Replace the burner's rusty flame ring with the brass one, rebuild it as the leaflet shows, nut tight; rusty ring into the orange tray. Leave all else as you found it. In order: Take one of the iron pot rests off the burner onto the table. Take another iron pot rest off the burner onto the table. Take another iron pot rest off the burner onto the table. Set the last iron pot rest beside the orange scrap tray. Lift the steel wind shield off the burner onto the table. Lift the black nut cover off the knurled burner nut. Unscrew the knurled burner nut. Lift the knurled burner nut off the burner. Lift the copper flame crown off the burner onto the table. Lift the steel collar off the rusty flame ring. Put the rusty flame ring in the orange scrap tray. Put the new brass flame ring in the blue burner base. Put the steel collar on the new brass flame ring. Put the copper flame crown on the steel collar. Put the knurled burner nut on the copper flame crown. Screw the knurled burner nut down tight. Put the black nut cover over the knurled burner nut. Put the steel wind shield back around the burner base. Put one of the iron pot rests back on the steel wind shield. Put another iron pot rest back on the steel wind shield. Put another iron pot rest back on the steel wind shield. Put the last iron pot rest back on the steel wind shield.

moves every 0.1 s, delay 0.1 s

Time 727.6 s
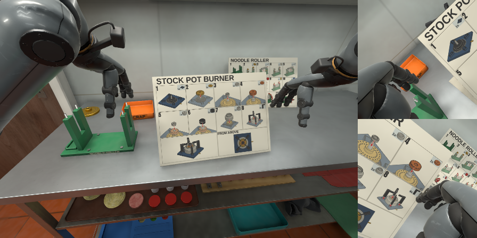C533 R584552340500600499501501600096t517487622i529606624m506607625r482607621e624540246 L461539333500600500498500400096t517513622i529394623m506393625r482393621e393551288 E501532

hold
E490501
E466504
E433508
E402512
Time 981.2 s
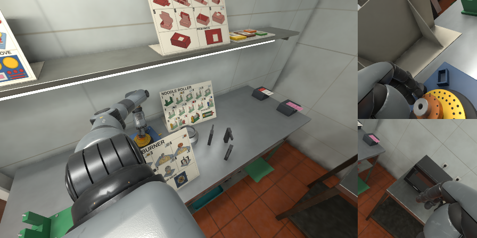C544 R641547226499600500582501558096t517487622i529606623m506607625r482607621e589535138 L441664391499600500440499580034t517478623i526427624m506428625r487460565e435584332 E554543

L498499499501449499500e458497469
R500499499 L500499499501449499500
L500498498501449500500
L499499497501448500500
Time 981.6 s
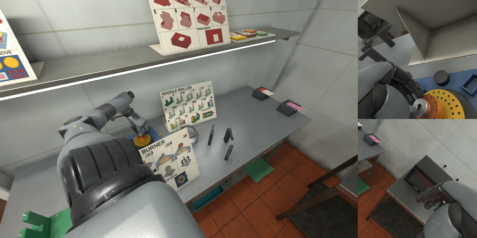C544 R641547226499600500582501558096t517487622i529606623m506607625r482607621e589535138 L441663391499600499401499515034t517478623i526428624m506428625r487460566e418583317 E554543

L499499498502448499500e465490454
L500500498502450500500
L501500498501457500500
L502500498501464499500
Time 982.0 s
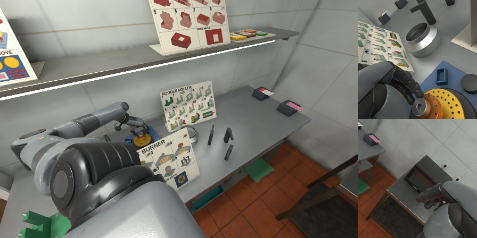C544 R641547226499600500582501558096t517487622i529606623m506607625r482607621e589535139 L441663391499600499417498444033t517478623i526428624m506428625r487460566e406576301 E554543

L502501498501468500500e490490482
L502500499502474500500e496509481
L503500500502479499500e501522479
L502500501501487499500
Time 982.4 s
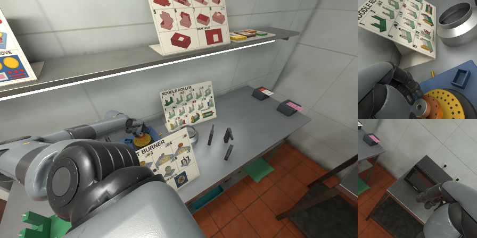C544 R641547226499600500582501558096t517487622i529606623m506607625r482607621e589535138 L441663390500600499447500415033t517478623i526428624m506428625r487460566e403578293 E554543

L501500500
hold
hold
L500500500500501501500i500501500m500502500
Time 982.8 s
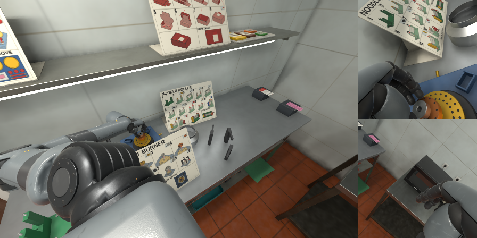C544 R641547226499600500582501558096t517487622i529606623m506607625r482607621e589535138 L442663391500600500450500413033t517478623i526428624m506428625r487460566e403580292 E554543

L500500499500502501500t500497500i500504500m500505500
L501500499500504500500
L500500500500506500500t499497500i500504500m500505500
L500500500500510500500t499497500i500504500m500505500
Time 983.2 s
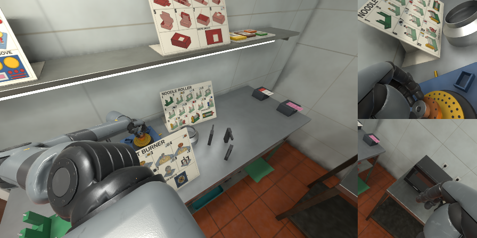C544 R641547226499600500582501558096t517487622i529606623m506607625r482607621e589535139 L442663391500600500444500417026t517475623i525432625m506434625r487460566e403578293 E554543

L500500500500516500500t500497500i500504500m500505500
L499500501499524500500t500497501i500502500m500500499e504499512
L499500500499530500500t500500501i500499500m500499500e511519511
L500500499499535500500t501490498i499507499m500506498r500500499
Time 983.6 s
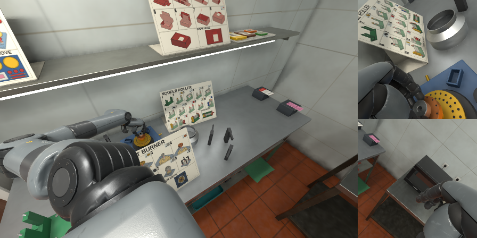C544 R641547226499600500582501558096t517487622i529606623m506607625r482607621e589535138 L441663391499600500421499439024t517474624i525433625m506435624r487460566e405579298 E554543

L500500500499542500500t502478492i499513496m500513495r500500497
L500500501499549500500t503468487i499517494m500518492
L500499501499552500500t503470487r500500497
L500499501499552500500t503469487i499516494m500518492r500500497
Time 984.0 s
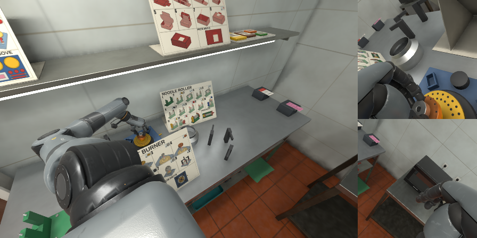C544 R641547226499600500582501558096t517487622i529606623m506607625r482607621e589535138 L442664391500600500400500506019t517471623i525436624m506436624r487460563e416584313 E554543

L501499501499552500500i499515495
L501499501500552501500r500500497e540496542
R501501499 L500499501500552501500i499515495r500500497
L500498501500552501500
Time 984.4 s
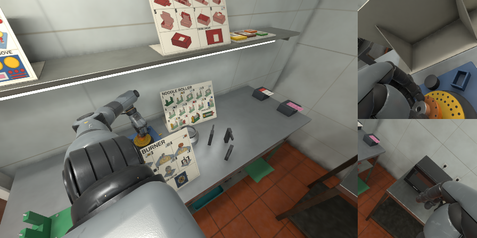C544 R641547226499600500582501558096t517487622i529606623m506607625r482607621e589535138 L442663391501600500434501575019t517471623i525436624m506436624r487460560e433584330 E554543

L501498501500552501500
L502498501500550502500r500499498
L502498500500539502500
L501498500500524501500
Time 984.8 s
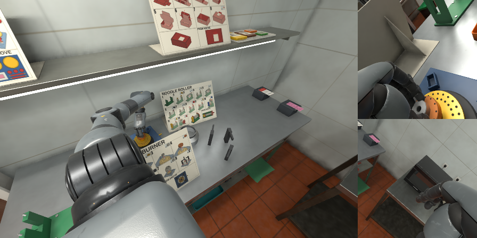C544 R641547226499600500582501558096t517487622i529606623m506607625r482607621e589535138 L442663391501600500498500600019t518471623i525436624m506436624r487459557e440584334 E554543

L501498500500512501500t502469487r500498499
hold
hold
L502499501t501476492i499512497m500514495
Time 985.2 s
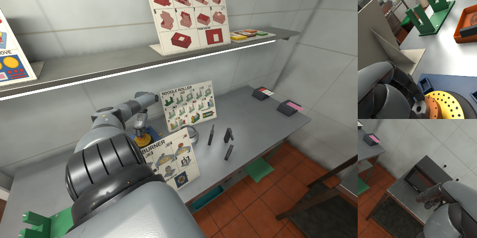C544 R641547226499600500582501558096t517487622i529606623m506607625r482607621e589535138 L442663391500600499508501600019t518471623i525436624m506436624r486457556e440584334 E554543

L502499502t500492498i500504499m500505498
L501499502501498500500t500501500i500500499m500500499r500501500
L501499502501497500500t500502500i500499500m500499500
L501499502501496501500t500502500i500499500m500499500
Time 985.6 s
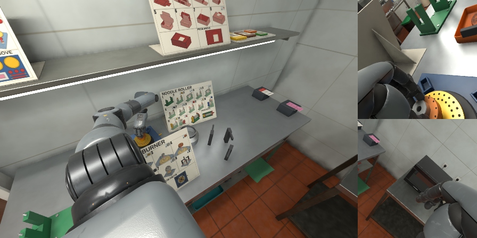C544 R641547226499600500582501558096t517487622i529606623m506607625r482607621e589535138 L442663391501600499506501600023t518473623i525434625m506434625r487458556e441584335 E554543

L501500502501494501500t500502500i500499500m500499500
L500500501501489501500t500505500i500496499m500495499r500500502
L500500501501482501500t499505500i501495499m500494499r500501505
L499501500501468500500t499503500i500495499m500495499r500501505
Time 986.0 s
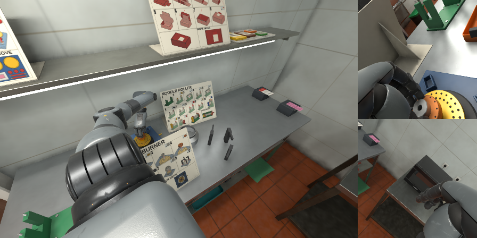C544 R641547226499600500582501558096t517487622i529606623m506607625r482607621e589535138 L442663392500600500489500599031t518477623i526429624m506430624r487458558e441584335 E554543

L498501500501456500500i500497500m500498500r500501505
L496500499500450500500i500500501m500501500r500501505e476497487
R499499500 L496500498500449500500r500501505e465496478
L497499499501449500500i500502500m500501500e458497468
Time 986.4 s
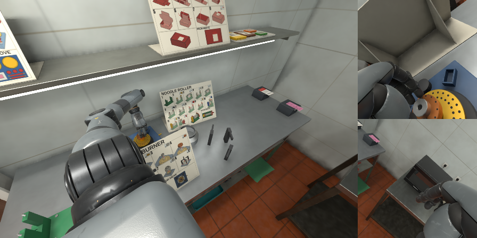C544 R641547226499600500582501558096t517487622i529606623m506607625r482607621e589535138 L441663391500600500426500567034t517478623i526427625m506428624r487460565e432583330 E554543

L498499498501448500500r500500502
L499499498501449500500i500501500
R500500499 L500499498501449500500e462495454
L501500498501448500500
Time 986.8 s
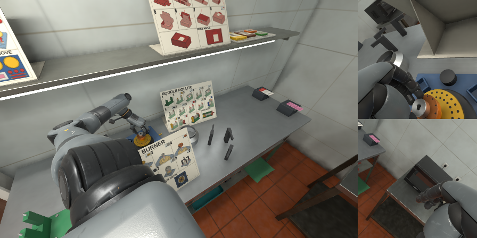C544 R641547226499600500582501558096t517487622i529606623m506607625r482607621e589535138 L441663391499600499400499495033t517478623i526428625m506429624r487460567e414582312 E554543

L500500498502449500500e470483459
L500500498502457500500
R501500500 L502500497501465499500
L502501498501469499500e490489483
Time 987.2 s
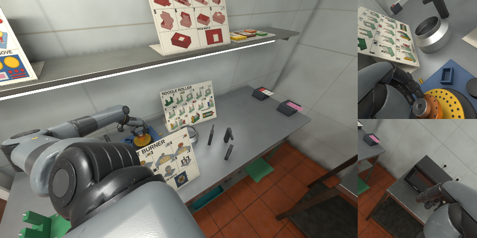C544 R641547226499600500582501558096t517487622i529606623m506607625r482607621e589535139 L441663391499600499425499434033t517478623i526429625m506429624r487460567e404574300 E554543

L502501499502474500500e495506480
L503500500502479500500e500521478
L503500501501487500500
L501500500
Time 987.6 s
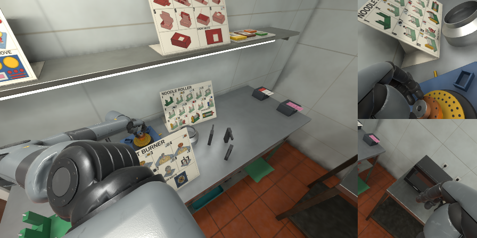C544 R641547226499600500582501558096t517487622i529606623m506607625r482607621e589535139 L442663391500600500450500414033t517478623i526429625m506429624r487460567e403579292 E554543

L500500500500499500500
hold
Li500502500m500501500
L500500499501501500500t500496500i499506500m500505500
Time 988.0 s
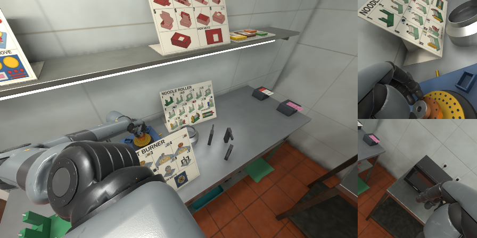C544 R641547226499600500582501558096t517487622i529606623m506607625r482607621e589535138 L442663390500600499450500413033t517478623i526429625m506429624r487460567e403579292 E554543

L500500499501502500500
L500499499500503500500i499506500m500505500
L500500500499504500500t500497500i500501499m500505500
L499500500499509500500t500497500i500500499m500499500
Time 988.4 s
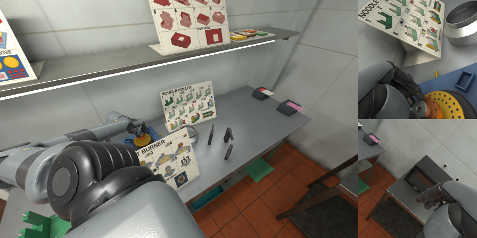C544 R641547226499600500582501558096t517487622i529606623m506607625r482607621e589535138 L442663391500600500447500415024t517474623i525434625m506434625r487460567e403578293 E554543

L499500499500514500500t500497500m500499500
L499500500500521501500t500494499i500506499m500504499r500500499
L499499501499528501500t501483495i499512497m500512496r500500497e509514511
L500499501499533500500t503473490i499517496m500516494
